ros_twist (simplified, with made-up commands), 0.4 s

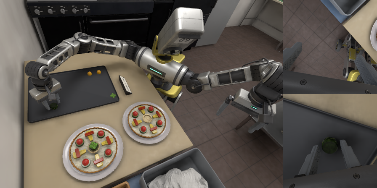R 571 -300 34, 0 0 -100, 100 -5 0, 42. L 292 413 235, 0 0 -100, 0 -100 0, 110. Base. Camera 772 232 675, -61 -27 -74, -54 83 14

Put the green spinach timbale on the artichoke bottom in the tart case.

right_twist: {linear: {x: 0.001, y: -0.001, z: -0.015}, angular: {x: 0.02, y: -0.01, z: 0.00}}
right_gripper: {position: 0.035}
left_twist: {linear: {x: 0.000, y: 0.000, z: 0.000}, angular: {x: 0.00, y: 0.00, z: 0.00}}
left_gripper: {position: 0.110}
cmd_vel: {linear: {x: 0.000, y: 0.000}, angular: {z: 0.000}}
